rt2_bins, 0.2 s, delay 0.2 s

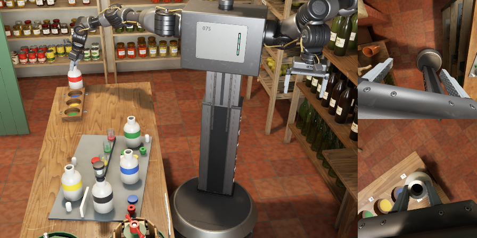R -172 -899 161, -1 -34 -94, -100 1 0, 37. L 429 342 504, 0 0 -100, 0 -100 0, 110. Base. Camera 1708 202 1187, -81 -20 -55, -24 97 1

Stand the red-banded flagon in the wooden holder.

0 128 128 124 128 128 128 197 128 128 128 128 128 128 0 128 128 128
